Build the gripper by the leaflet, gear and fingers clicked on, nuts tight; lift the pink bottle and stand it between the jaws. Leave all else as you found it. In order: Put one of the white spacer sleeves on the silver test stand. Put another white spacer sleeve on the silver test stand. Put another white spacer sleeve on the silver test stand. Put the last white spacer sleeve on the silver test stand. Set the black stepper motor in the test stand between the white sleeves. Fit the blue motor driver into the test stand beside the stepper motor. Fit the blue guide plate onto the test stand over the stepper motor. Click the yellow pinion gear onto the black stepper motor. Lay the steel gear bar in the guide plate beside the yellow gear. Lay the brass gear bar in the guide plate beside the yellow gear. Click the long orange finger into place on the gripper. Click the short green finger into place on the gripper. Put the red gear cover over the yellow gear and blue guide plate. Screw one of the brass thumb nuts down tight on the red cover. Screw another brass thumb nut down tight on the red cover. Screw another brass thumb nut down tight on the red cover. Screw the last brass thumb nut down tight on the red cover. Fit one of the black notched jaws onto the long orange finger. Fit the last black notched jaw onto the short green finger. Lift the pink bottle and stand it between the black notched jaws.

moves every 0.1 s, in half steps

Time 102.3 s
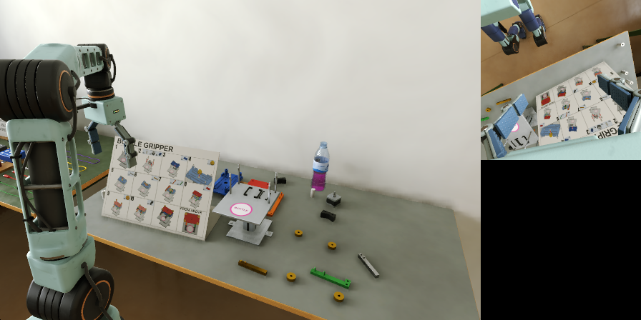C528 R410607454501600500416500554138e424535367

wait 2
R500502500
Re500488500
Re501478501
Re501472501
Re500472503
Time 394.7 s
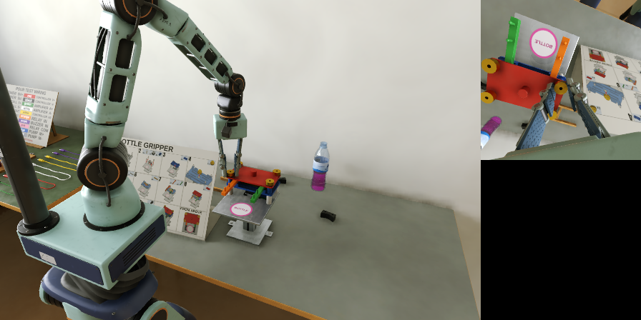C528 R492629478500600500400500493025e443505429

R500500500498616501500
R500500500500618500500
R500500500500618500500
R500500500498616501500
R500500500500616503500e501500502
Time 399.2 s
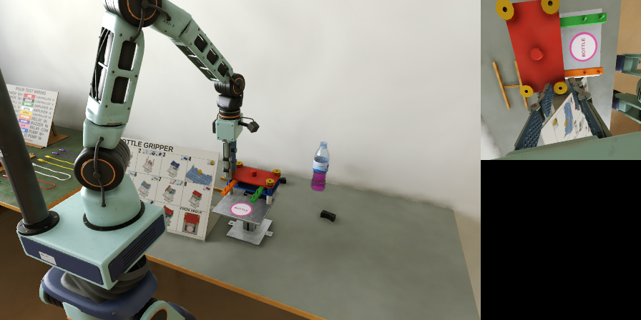C528 R492629478500600500485500401035e447505426

R503500500500422500480
R500500500500486500500
R500500500500550500500
R500500500500590500500
R500500500500610500500
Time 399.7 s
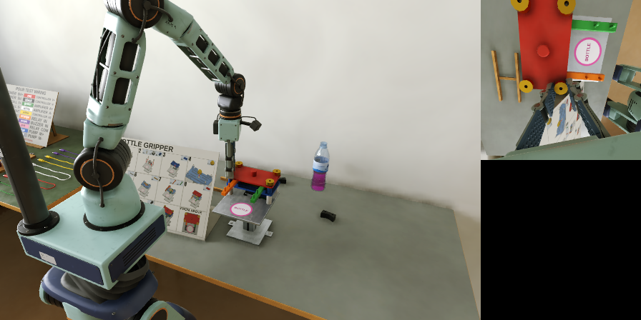C528 R492629478500600500491500400025e447505426

R500500500500616500500
R500500500498616501500
R500500500498618501500
R500500500498616501500
R500500500498618501500
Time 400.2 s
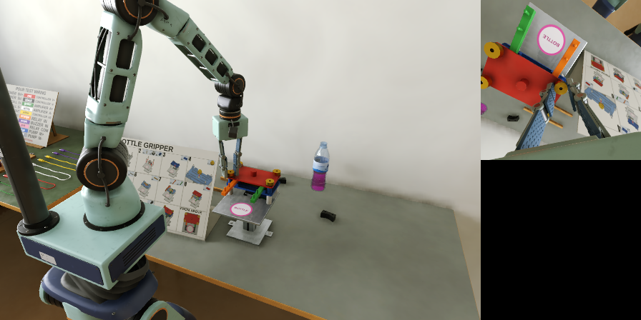C528 R492629478500600501404500471025e444505429

R500500500498618501500
R500500500498618501500
R501500502498618501500
R501500502500618500500
R501500502500616500500
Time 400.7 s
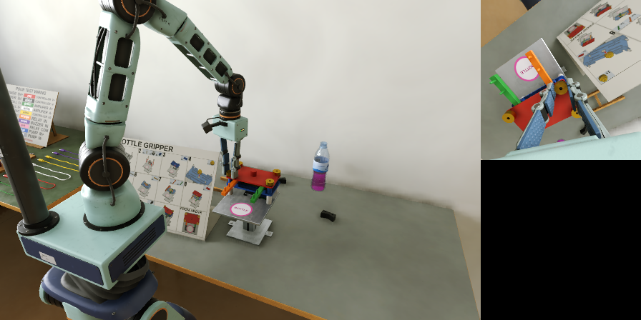C528 R492629478500600500431500572025e442504431

R500500500500616500500
R500500500500616500500e500500500
R500500500500618500500
R500500500498618501500
R500500500498616501500
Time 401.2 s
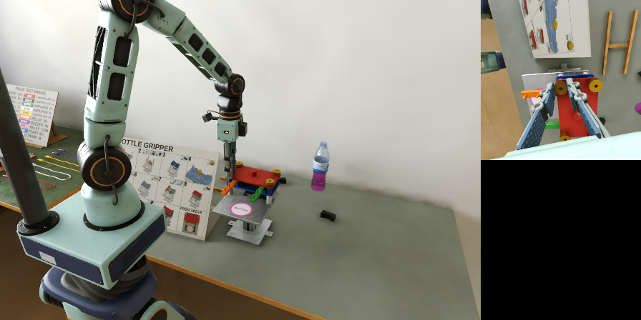C528 R492630478500600500533500595025e441504433

R500502500498616501500
R500502500500618500500
R500502500498618501500
R500502500498616501500
R500502500498614501500
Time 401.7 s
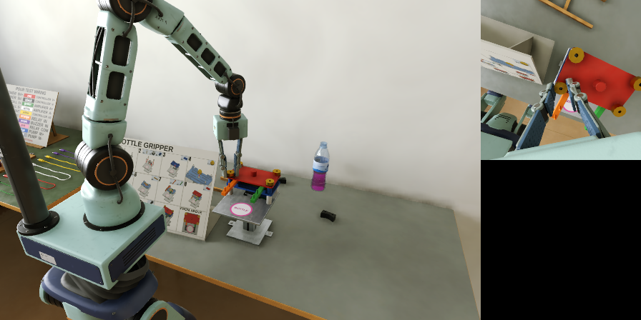C528 R492630478500600500597500526025e439504435

R500500500500604500500
R500500500500584500500
R500500500498550501500
hold
R500500500502488499500
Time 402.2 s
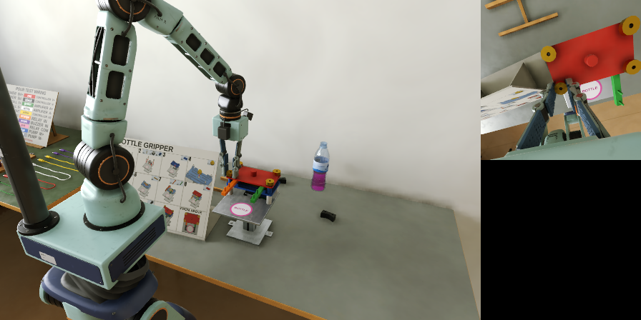C528 R492630478499600500589501455024e439504436

R500500500502488499500
hold
hold
hold
R500500500500460500511
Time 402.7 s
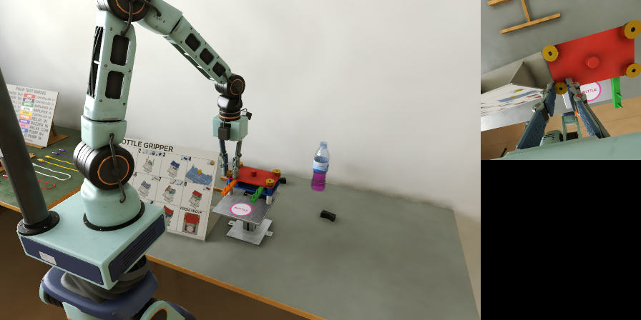C528 R492630478500600501591500460024e438504435

R500500500500420500500
R500500500500406500500
R500500500502406499500
R500500500502406499500
R500500500502412499480
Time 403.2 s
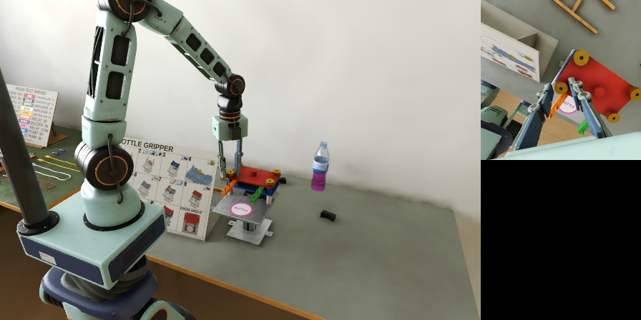C528 R492630478500600501589500547035e439504434

R500500500500448500500
R500500500500482500500
hold
hold
hold
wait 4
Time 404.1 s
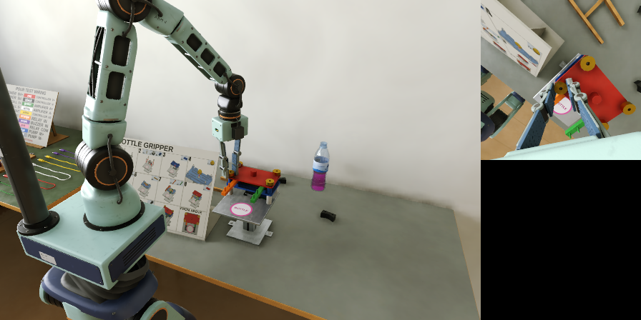C528 R492630478500600501580500560025e439504434

R500500500500526500500
R500500500500552500500
R500500500498560501500
R500500500498556501500
R500500500500550500500
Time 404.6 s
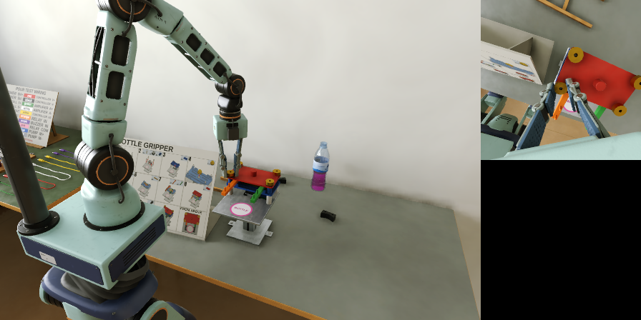C528 R492630478500600501597500524024e439504435

R500500500500542500500
R500500500500528500500
hold
hold
R500500500500502500511
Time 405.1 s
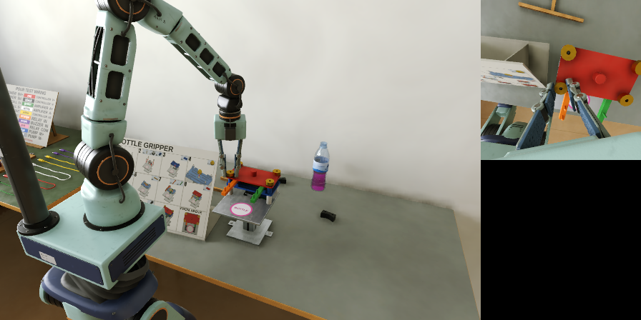C528 R492630478500600501600500505025e439504435

hold
hold
hold
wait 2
R500482500
R505460504
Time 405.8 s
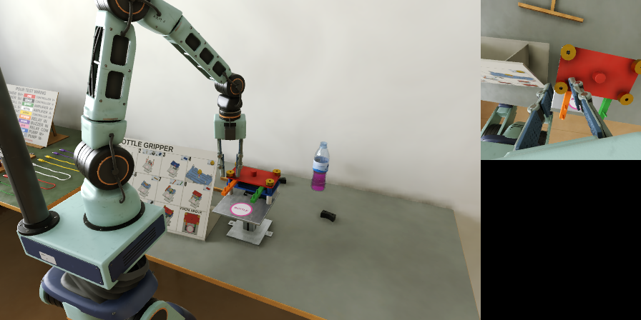C528 R492628478500600501600500504036e438504435

R524444517504498499500
R548444532508498501534
R575464549510500503500
R592492559511498502500
R598516567513498501500e581534540
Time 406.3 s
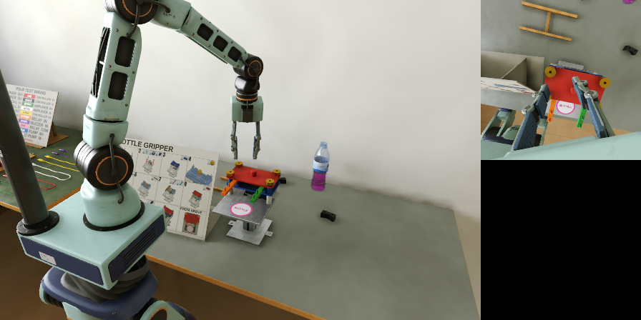C528 R507618488499600508600501505057e444506438

R596528569514498499500
R588540574517498500500
R576550578517498500500
R567560582519500499500
R556566585519500499500
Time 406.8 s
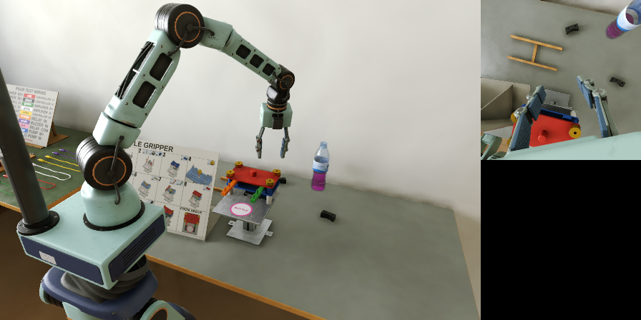C528 R529629508497598521600501507070e466520449

R545572586518498497500
R538576586516498498500
R529580588517498500500
R524584588517498500500
R522584588516500498500
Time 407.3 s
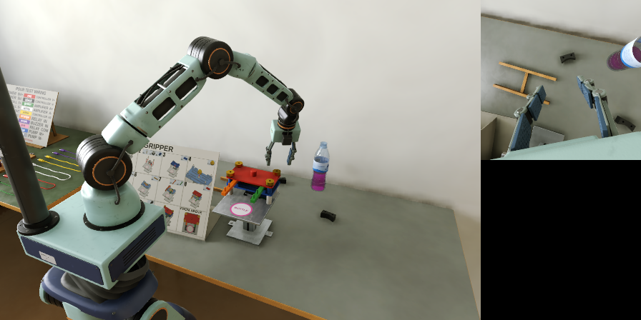C528 R539649531495594534600501510070e482541460

R520584586514500499500e541592530
R520580582513500501500
R519572570512500499500
R508560549
R504546522
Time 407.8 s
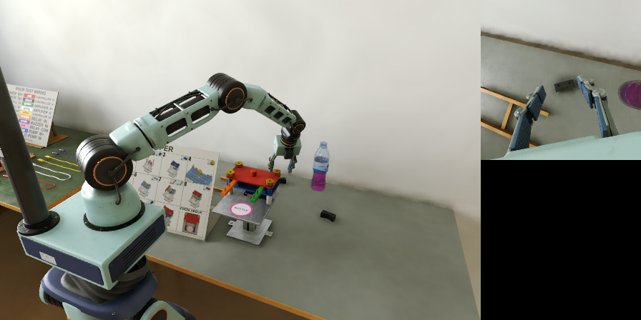C528 R543669551494590542599501511070e489565468

R502524506
R501508502
hold
R500502500
R500504500
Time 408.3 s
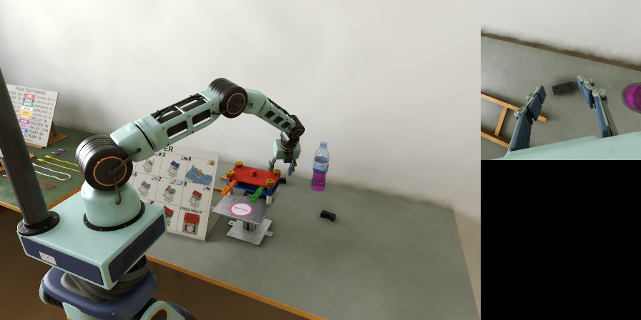C528 R544672551495590543599500510070e490567469

R500518497
R502532496
R503536498
R502530499
R499518498
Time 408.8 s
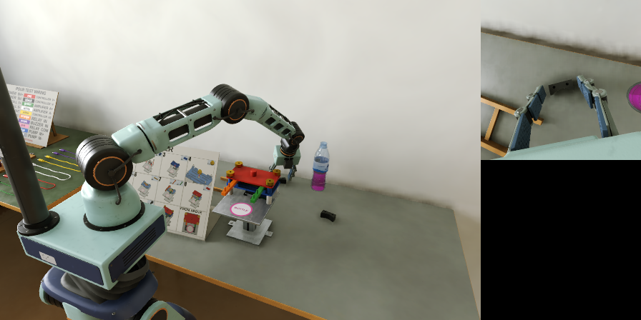C528 R544679551495590543599500510070e491572469

R500506500502498499500
R500500500
R500500500500500500469
hold
R500500500
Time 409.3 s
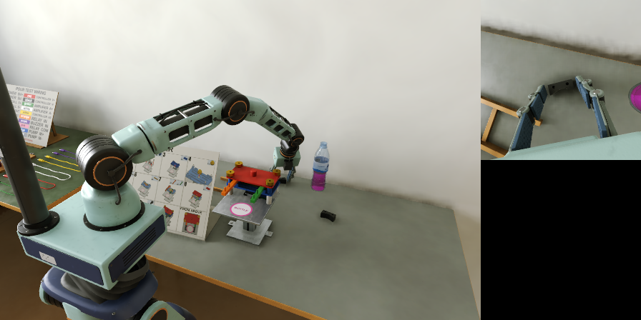C528 R544680551495590544599500511064e491572469

hold
hold
hold
hold
hold
R496482498
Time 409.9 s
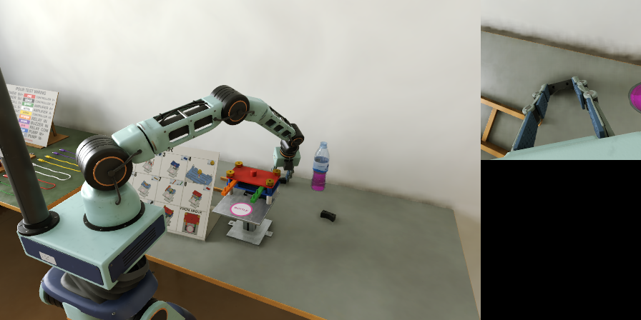C528 R544680551495590544599500511049e491572469

R489460491500498500500
R472436475500492500500
R452424458498484501500
R440414447498478501500
R437410444500476503500
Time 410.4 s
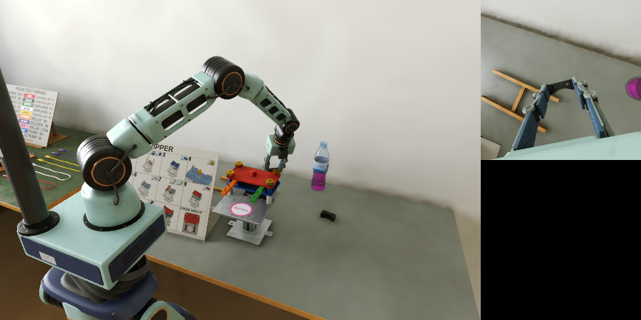C528 R533661541491590543597499522049e488551462

R436410445500472503500
R435408444498470501500e470418445
R433408442498468501500
R434410436500468503500
R438414434498466504500
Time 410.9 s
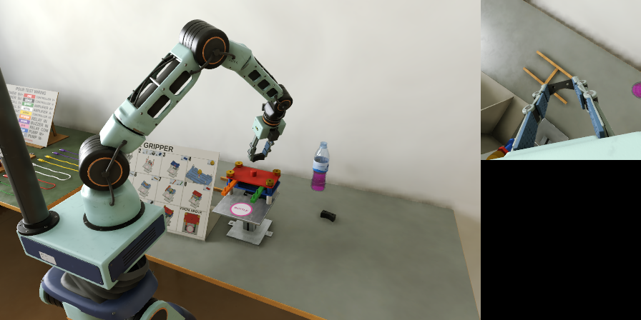C528 R516637525480590539588499548049e478529447

R440416427500466503500
R444424419498466501500
R447430410498466501500
R451438402498466504500
R457448396498466504500
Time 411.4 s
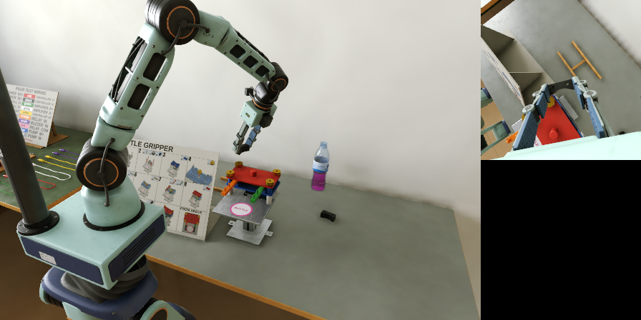C528 R502618501469590531570499572049e464514433

R465460390498468501500
R470470383498468501500
R474480378498470501500
R478494380500474503500
R480518391498476501500e486494471
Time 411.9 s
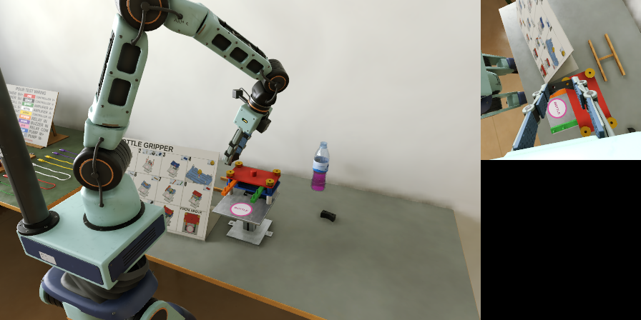C528 R494612470463590523549498587049e451506423

R484542410498480501500
R490552445498486501500
R498546480
R499528496
hold
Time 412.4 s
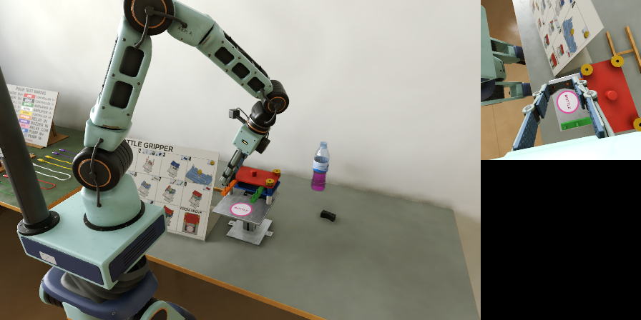C528 R492623460460590519542500591049e455508420

R500500500
hold
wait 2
R500502500
R499506498500498500500
R499510498
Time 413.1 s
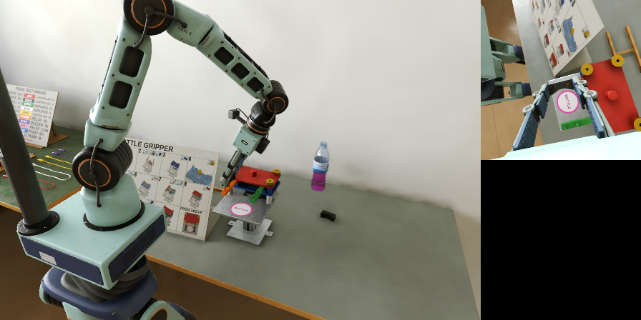C528 R492623460460590518541500591049e455508420

R499510498
R499510498
R500510500
R500510500
R500510500
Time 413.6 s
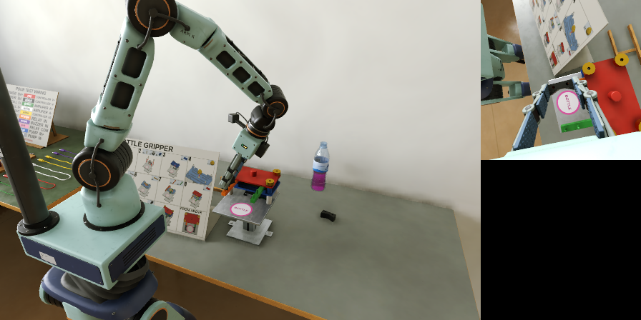C528 R492626460460590518541500591049e456509420

R502512499
R500510500
R500510500
R500510500
R500508500
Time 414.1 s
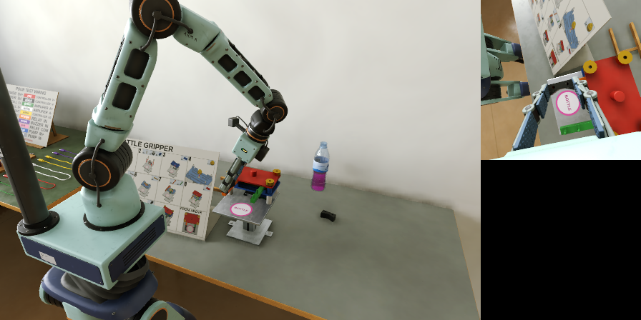C528 R492629460460590518541500591049e458509420

R500504500
hold
hold
R500502500498500501511
hold
R500500500
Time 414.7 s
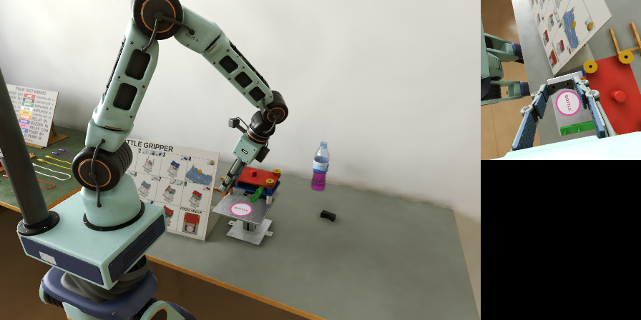C528 R492629460460590518541500591059e459510420

hold
hold
hold
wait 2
R500482500499498498500
R503460500499496498500
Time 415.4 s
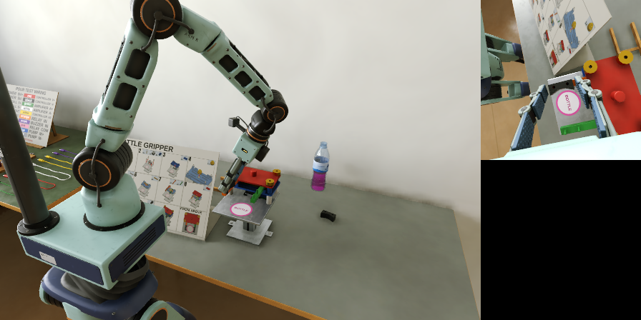C528 R492628460460590517540500591060e457509420

R514436499498490494500
R533422498496482491509
R566434499496474488500
R598458499497468485500
R615490496496464484500
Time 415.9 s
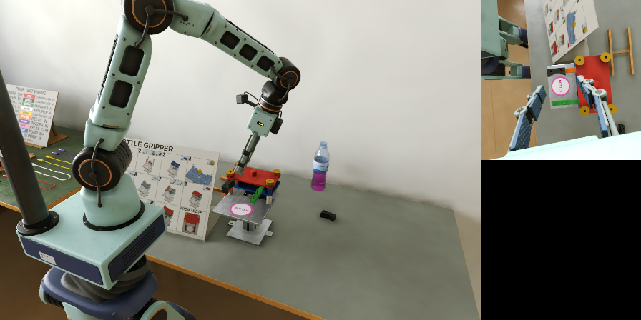C528 R506611459467594508523500597069e456508422

R616512497497462482500e571536506
R616530503499460478500e571540506
R613544510501460477500
R606554520502458476500
R600562526504458475500
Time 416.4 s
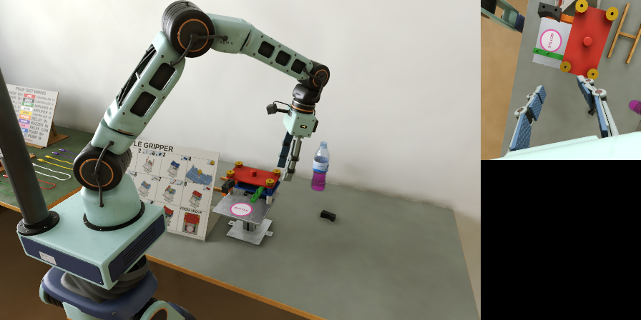C528 R536619461484599498486500599069e474519425

R593570534507458475500
R586576541507456475500
R578580547510456476500
R573584551511458477500
R571586550512460479500
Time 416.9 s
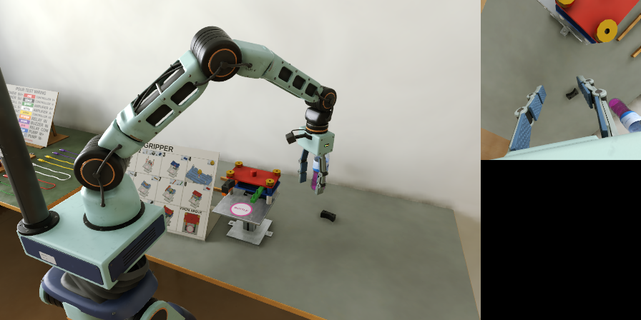C528 R559639472504600502448500586069e487533429

R567588555513462481500e549566499
R563588556516464484500
R563588553516468484500
R561582550512472486500
R553576546510476490500
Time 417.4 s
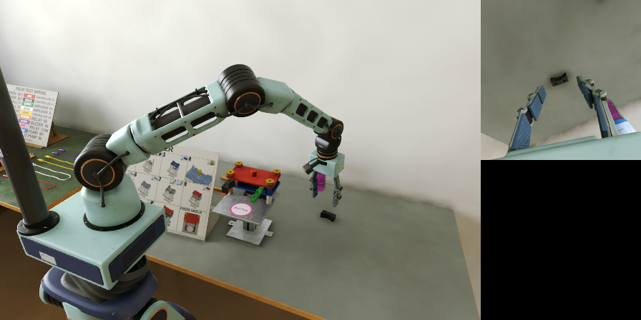C528 R576661486514598516424500565069e501554431

R534564530508486494500
R515550514
R505526506
R501512502500500497500
R500502500
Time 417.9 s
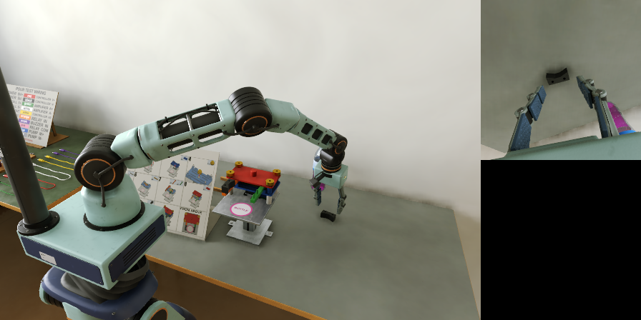C528 R581672490515597520420500560069e504565433

hold
hold
R500510497
R501520494500498500500
R501530494
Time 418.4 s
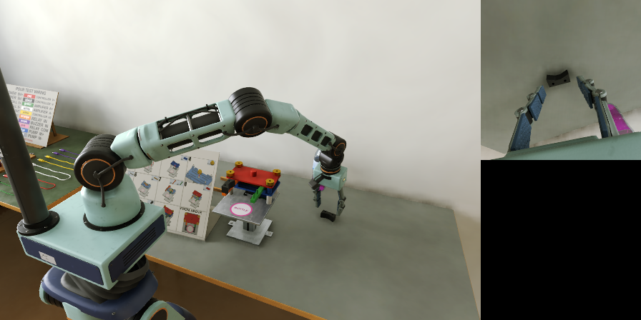C528 R580674490515597520419500559069e505566432

R502532496
R502528499
R500520500
hold
R499504498
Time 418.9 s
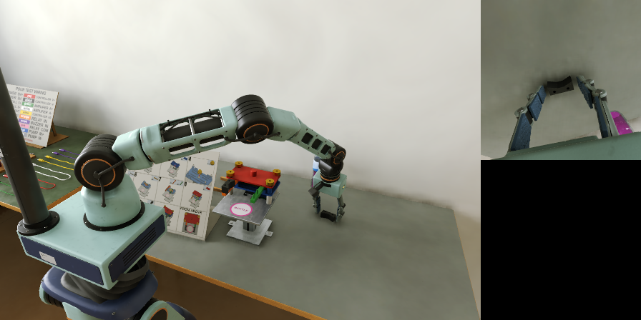C528 R581680489515597520419500559069e506570433

hold
R502500499500498500469
hold
R500500500
hold
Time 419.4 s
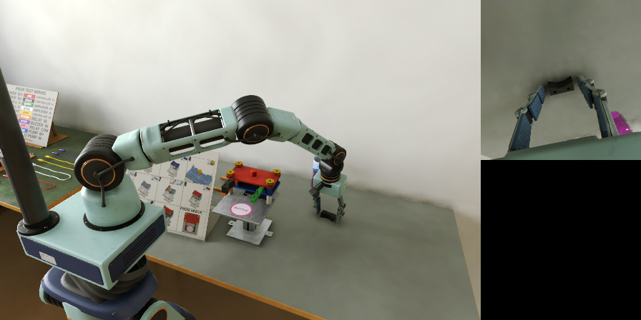C528 R581680489515597521419500558069e506570433

hold
hold
hold
hold
hold
hold
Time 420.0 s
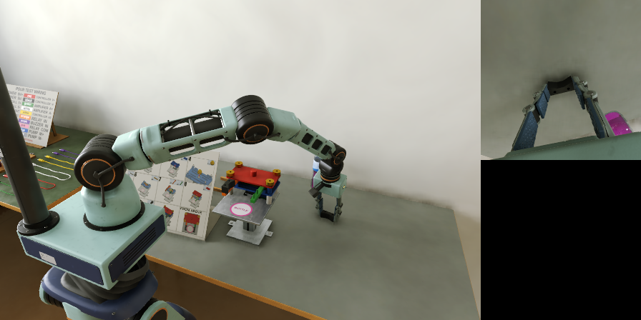C528 R581680489515597521419500558049e506570433

R499482498500502500500
R495464494500504500500
R481444477500512500500
R468432462500520500500
R458418449500528500500
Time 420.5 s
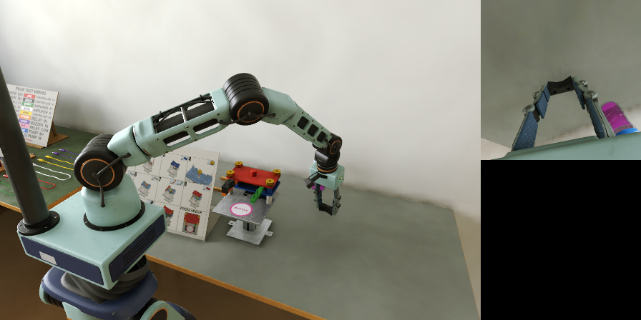C528 R576667483518596519426501567049e502556429

R455414444500534503500
R453412442500538503500e442402478
R453412442500542503500e434406484
R449414443498544504500e428414493
R446414445498546504500
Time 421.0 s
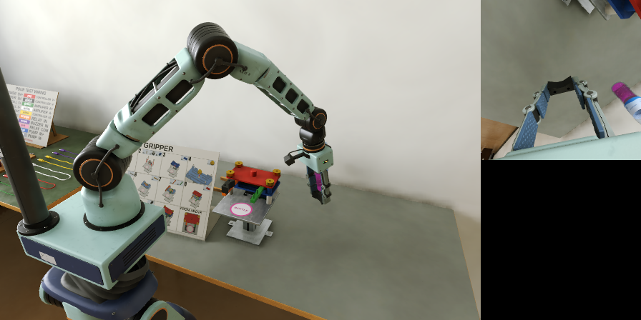C528 R563643467524596511457500590049e484529424

R441418449500548503500
R433422452498548501500
R425426458497548502500
R416432462498548504500
R405444470500546503500
